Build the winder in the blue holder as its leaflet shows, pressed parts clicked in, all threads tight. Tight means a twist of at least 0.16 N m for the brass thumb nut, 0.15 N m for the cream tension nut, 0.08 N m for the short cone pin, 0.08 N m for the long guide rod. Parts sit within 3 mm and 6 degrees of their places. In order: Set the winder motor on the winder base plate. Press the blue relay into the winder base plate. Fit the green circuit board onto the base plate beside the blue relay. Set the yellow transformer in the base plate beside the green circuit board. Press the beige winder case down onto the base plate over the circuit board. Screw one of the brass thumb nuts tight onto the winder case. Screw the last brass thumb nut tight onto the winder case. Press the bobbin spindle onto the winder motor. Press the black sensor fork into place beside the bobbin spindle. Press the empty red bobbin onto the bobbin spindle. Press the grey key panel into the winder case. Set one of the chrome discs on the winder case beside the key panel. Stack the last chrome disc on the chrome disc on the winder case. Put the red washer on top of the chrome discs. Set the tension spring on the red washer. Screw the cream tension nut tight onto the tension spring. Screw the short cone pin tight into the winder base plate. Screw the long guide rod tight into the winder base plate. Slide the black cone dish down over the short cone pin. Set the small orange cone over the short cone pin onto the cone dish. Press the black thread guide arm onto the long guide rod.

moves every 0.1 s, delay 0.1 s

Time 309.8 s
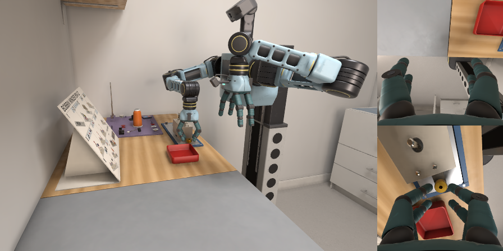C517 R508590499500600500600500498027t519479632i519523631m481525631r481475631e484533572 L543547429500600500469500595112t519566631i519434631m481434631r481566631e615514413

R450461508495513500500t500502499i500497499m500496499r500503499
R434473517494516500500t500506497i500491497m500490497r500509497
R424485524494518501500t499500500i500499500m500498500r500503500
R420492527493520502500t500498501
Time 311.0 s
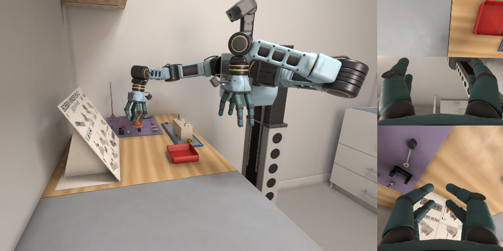C517 R439574520487597481579499439021t519481631i519518631m481519631r481481631e482526599 L543547429500600500469500595112t519566631i519434631m481434631r481566631e615514413

R424500528495519506500
R429503526496517506500
R439509522497514505500
R449514518497511505500
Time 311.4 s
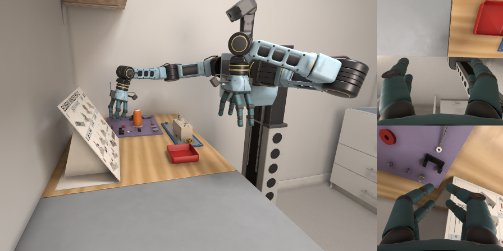C517 R414575530478595480564499424021t519481631i519518631m481519631r481481631e481525596 L543547429500600500469500595112t519566631i519434631m481434631r481566631e615514413

R465519512498508504500
R479520508499506504500
R490516504
R496510501500502502500
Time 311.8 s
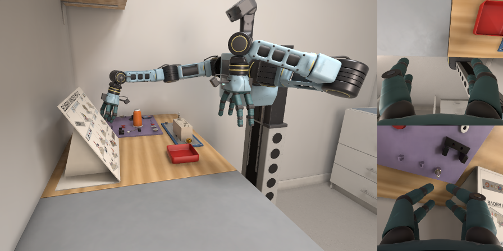C517 R402580535473594480557499418021t519481631i519518631m481519631r481481631e481526589 L543547429500600500469500595112t519566631i519434631m481434631r481566631e615514413

hold
hold
hold
hold
hold
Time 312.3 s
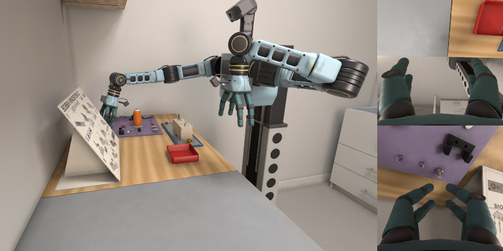C517 R402582534471594481556500417021t519481631i519518631m481519631r481481631e481527588 L543547429500600500469500595112t519566631i519434631m481434631r481566631e615514413

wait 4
R502499501
hold
hold
hold
R502506502
R503513503
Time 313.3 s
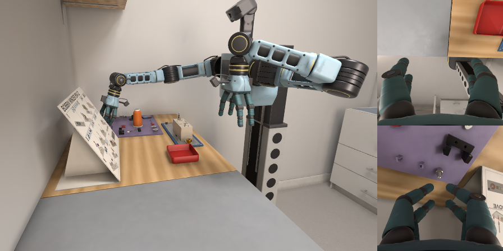C517 R402582534471594481556500417021t519481631i519518631m481519631r481481631e481527589 L543547429500600500469500595112t519566631i519434631m481434631r481566631e615514413

R503518504
R503518503
R502515502
R501512501
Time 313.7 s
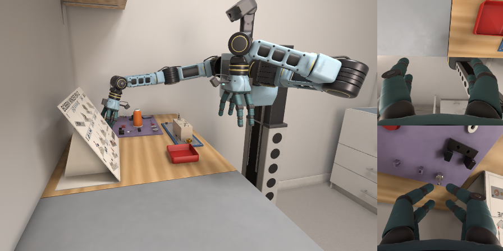C517 R402587535471594481556500417021t519481631i519518631m481519631r481481631e482529589 L543547429500600500469500595112t519566631i519434631m481434631r481566631e615514413

R501508501
R501505501
hold
hold
